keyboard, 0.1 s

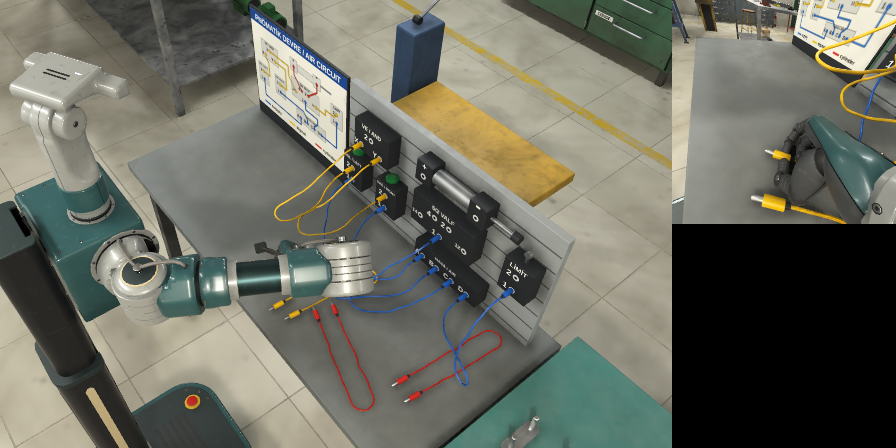R -154 1282 1000, -43 90 4, 10 0 99, 0, tips 17 36 105, 19 57 107, 7 45 63, -10 42 56, -22 42 51. Base. Camera 1277, 0 74 67, 100 0 0

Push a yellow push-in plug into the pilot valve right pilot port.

> r6 s1
